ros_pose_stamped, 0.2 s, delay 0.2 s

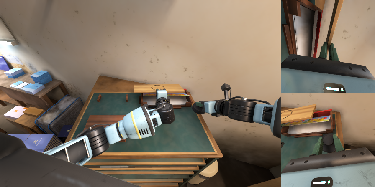R 608 -194 993, 71 31 -64, 40 -92 0, 33. L 640 49 997, 93 27 -24, 23 7 97, 9. Base. Head 15 41. Camera 131 21 1422, 73 19 -66, 26 -97 0
right_pose: {position: {x: 0.6078, y: -0.1942, z: 0.9929}, orientation: {x: -0.886, y: -0.183, z: -0.417, w: 0.086}}
right_gripper: {position: 0.0333}
left_pose: {position: {x: 0.6397, y: 0.0493, z: 0.9967}, orientation: {x: 0.473, y: 0.631, z: 0.493, w: 0.367}}
left_gripper: {position: 0.0086}
base: {forward: 0.0000, left: 0.0000, turn_left: 0.000}
head: {pan: 0.259, tilt: 0.720}

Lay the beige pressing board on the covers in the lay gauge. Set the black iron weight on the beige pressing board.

right_pose: {position: {x: 0.6063, y: -0.1937, z: 0.9953}, orientation: {x: -0.885, y: -0.183, z: -0.419, w: 0.087}}
right_gripper: {position: 0.0000}
left_pose: {position: {x: 0.6535, y: -0.0066, z: 0.9999}, orientation: {x: 0.474, y: 0.627, z: 0.494, w: 0.371}}
left_gripper: {position: 0.0008}
